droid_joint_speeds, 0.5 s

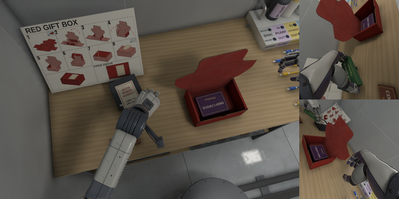R joints 55 72 -54 124 73 -51 13, 504 -222 228, 15 12 -98, 78 60 19, 36, tips 15 21 124, 21 72 125, 3 73 125, -12 73 122, -27 75 109. L joints 28 63 -32 116 64 -59 -21, 521 288 134, 24 18 -95, -59 80 0, 96, tips 15 13 122, 21 -110 122, 4 -108 125, -13 -104 122, -28 -100 105. Torso joints 677. Base. Camera 251 338 921, 36 -9 -93, -23 -97 0

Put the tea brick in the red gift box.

[0.00, 0.00, 0.00, 0.00, 0.00, 0.00, 0.00, 0.63, 0.000, 0.000, 0.000, 0.000, 0.000, 0.000, 0.000, 0.000, 0.000, 0.000, 0.000, 0.000, 0.000, 0.000, 0.000, 0.26, -0.49, -0.31, 0.10, -0.15, -0.27, -0.08, 0.04, 0.000, 0.000, 0.000, 0.001, 0.002, -0.001, 0.000, 0.003, 0.000, 0.000, 0.000, 0.000, 0.000, 0.000, 0.000, 0.000, 0.000, 0.000, 0.000]
